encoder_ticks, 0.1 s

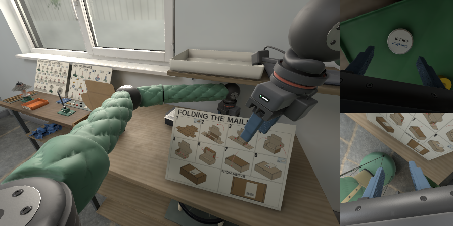R joints 100 26 -68 131 -74 95 -135, 461 53 1115, 9 18 -98, 90 -44 0, 48. L joints 82 40 -85 88 77 -80 33, 916 204 818, 19 -5 -98, -26 -96 0, 84. Torso joints 543. Base. Camera 137 54 1325, 69 50 -52, 58 -81 -1
3186,2349,1276,3544,1202,3130,507,48,2983,2500,1083,3051,2926,1133,2428,84,543,0,0,2048

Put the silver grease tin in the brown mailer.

3186,2348,1275,3545,1201,3130,509,48,2984,2476,1081,3014,2919,1146,2446,84,544,0,0,2048
